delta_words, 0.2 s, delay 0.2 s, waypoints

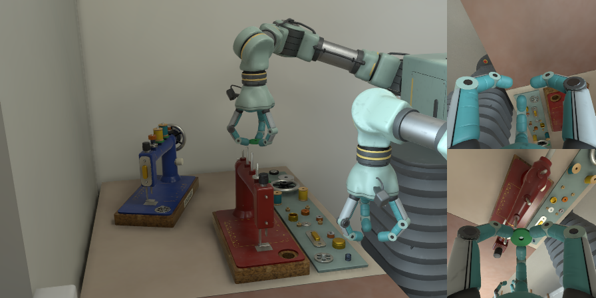R 68 340 1172, 1 100 0, 99 -1 15, 30, tips 0 -23 132, 20 11 132, -20 11 132. L 259 433 843, 0 100 0, -91 0 -40, 33, tips 0 24 133, 21 -12 132, -21 -12 132. Base. Camera 600, -1 29 96, 100 3 0

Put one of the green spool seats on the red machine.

R left 10 down 16 near 7 tipaway 0 close 15t500502499i497498499m504498499 L right 0 tipaway 0 open 1t500500500i499500499m499499500 B500500500
